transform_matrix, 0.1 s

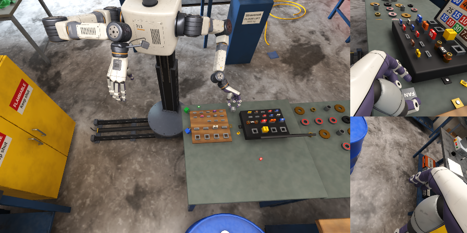R 521 18 1380, 0 0 -100, 100 0 0, 96, tips 15 -12 123, 21 106 124, 4 106 125, -13 107 122, -28 104 102. L 219 545 942, 68 19 -71, 25 -97 -2, 19, tips 15 -23 124, 15 -71 126, 6 -43 74, -10 -40 66, -21 -39 59. Base. Camera 978 354 2019, -48 -14 -86, -21 98 -4
right matrix: 0.001 1.000 0.000 0.521 1.000 -0.001 0.002 0.018 0.002 0.000 -1.000 1.380; gripper: 0.096; thumb: 0.015 -0.012 0.123; index: 0.021 0.106 0.124; middle: 0.004 0.106 0.125; ring: -0.013 0.107 0.122; little: -0.028 0.104 0.102
left matrix: 0.690 0.251 0.679 0.219 0.165 -0.968 0.189 0.545 0.704 -0.018 -0.710 0.942; gripper: 0.019; thumb: 0.015 -0.023 0.124; index: 0.015 -0.071 0.126; middle: 0.006 -0.043 0.074; ring: -0.010 -0.040 0.066; little: -0.021 -0.039 0.059
base: 0.000 0.000 0.000

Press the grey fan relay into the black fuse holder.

right matrix: 0.001 1.000 0.000 0.521 1.000 -0.001 0.000 0.019 0.000 0.000 -1.000 1.380
left matrix: 0.691 0.251 0.678 0.219 0.166 -0.968 0.189 0.546 0.704 -0.018 -0.710 0.941; gripper: 0.020; middle: 0.006 -0.044 0.073
base: 0.000 -0.001 0.000
